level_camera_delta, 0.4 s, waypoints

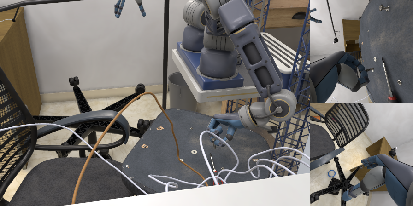R -90 337 1220, 0 100 0, -98 0 -18, 81, tips 13 -10 103, 18 89 104, 3 90 105, -11 90 102. L 165 564 725, -53 79 -30, 59 8 -80, 0, tips 14 -30 90, 16 -44 92, 5 -36 57, -8 -35 50. Camera 1289, 0 51 86, 100 -1 0

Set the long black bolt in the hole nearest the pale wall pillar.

R500500500500500500500 L524525463487485519500t500498499i500503499m500500500r500501500
